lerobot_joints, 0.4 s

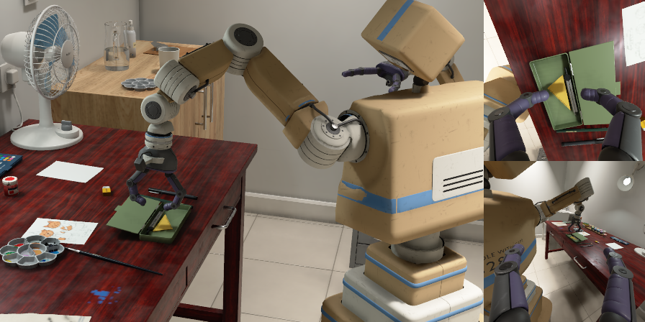R joints 64 34 -15 116 -68 40 164, 316 -74 252, -27 96 -7, 95 28 10, 126, tips 0 -74 146, 0 74 147. L joints 134 10 90 107 65 30 0, 246 595 56, -3 9 -100, 81 59 2, 46, tips 0 32 130, 0 -30 130. Torso joints 267. Camera -1170 1267 800, 78 -50 -37, -53 -85 3
{"right_j1.pos": 64.0, "right_j2.pos": 34.4, "right_j3.pos": -14.8, "right_j4.pos": 116.4, "right_j5.pos": -68.3, "right_j6.pos": 39.6, "right_j7.pos": 163.9, "right_grip.pos": 100, "right_thumb_x.pos": 0.0, "right_thumb_y.pos": -74.4, "right_thumb_z.pos": 146.1, "right_index_x.pos": 0.0, "right_index_y.pos": 73.6, "right_index_z.pos": 146.7, "left_j1.pos": 133.6, "left_j2.pos": 10.3, "left_j3.pos": 90.5, "left_j4.pos": 107.5, "left_j5.pos": 65.1, "left_j6.pos": 29.7, "left_j7.pos": 0.3, "left_grip.pos": 36, "left_thumb_x.pos": 0.0, "left_thumb_y.pos": 32.1, "left_thumb_z.pos": 130.4, "left_index_x.pos": 0.0, "left_index_y.pos": -30.4, "left_index_z.pos": 130.4, "t1.pos": 267.1}

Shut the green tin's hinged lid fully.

{"right_j1.pos": 64.2, "right_j2.pos": 34.3, "right_j3.pos": -14.8, "right_j4.pos": 116.3, "right_j5.pos": -68.4, "right_j6.pos": 39.6, "right_j7.pos": 163.9, "right_grip.pos": 100, "right_thumb_x.pos": 0.0, "right_thumb_y.pos": -74.4, "right_thumb_z.pos": 146.1, "right_index_x.pos": 0.0, "right_index_y.pos": 73.6, "right_index_z.pos": 146.8, "left_j1.pos": 147.1, "left_j2.pos": 29.0, "left_j3.pos": 90.9, "left_j4.pos": 90.8, "left_j5.pos": 70.7, "left_j6.pos": 31.5, "left_j7.pos": -23.6, "left_grip.pos": 37, "left_thumb_x.pos": 0.0, "left_thumb_y.pos": 31.7, "left_thumb_z.pos": 131.1, "left_index_x.pos": 0.0, "left_index_y.pos": -30.8, "left_index_z.pos": 130.5, "t1.pos": 266.5}
